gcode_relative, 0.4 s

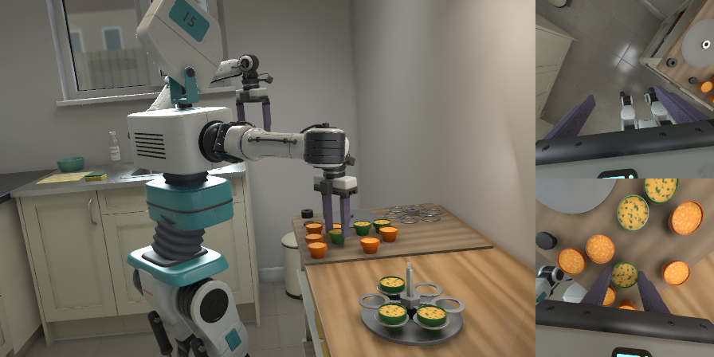R 298 -375 913, 0 0 -100, -8 -100 0, 53. L 428 104 1166, 0 0 -100, 0 -100 0, 128. Base. Camera -697 -1199 1373, 65 73 -22, 73 -68 -8

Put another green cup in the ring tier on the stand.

T1 G91 G1 X-24.9 Y-61.1 Z36.6 A0.0 B0.0 C0.0 S49.7
